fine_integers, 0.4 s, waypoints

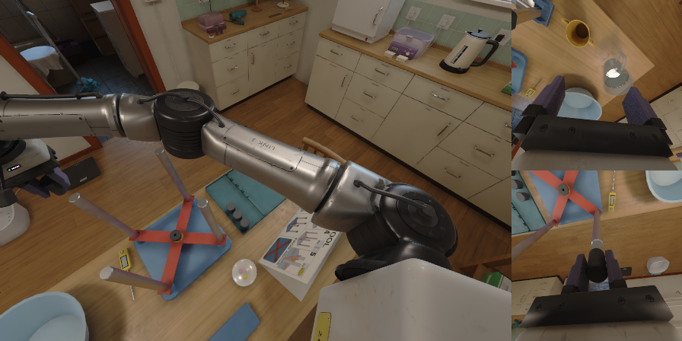R 683 -105 442, 0 0 -100, 44 90 0, 29. L 360 330 310, 0 0 -100, 0 100 0, 94. Base. Camera 188 -67 808, 22 -54 -81, -92 -38 0
68293,-10527,44242,-7073,-30597,-29,2854,36013,32979,30978,3,-31416,0,9400,0,0,0

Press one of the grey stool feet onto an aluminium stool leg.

68377,-10510,41518,-7086,-30600,-40,2106,36024,32954,30980,3,-31416,0,9400,4,17,0
